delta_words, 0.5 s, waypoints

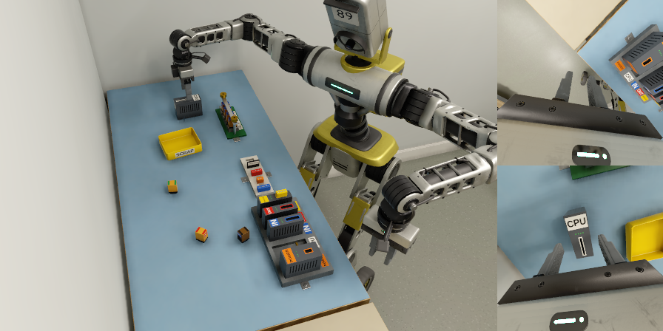R -233 925 1408, 1 100 0, 33 0 -94, 66. L 313 860 618, 0 100 0, -76 0 65, 29. Base. Camera 1883, 0 68 73, 100 0 0

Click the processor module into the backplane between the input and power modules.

R down 46 near 1 tipaway 0 B500500500
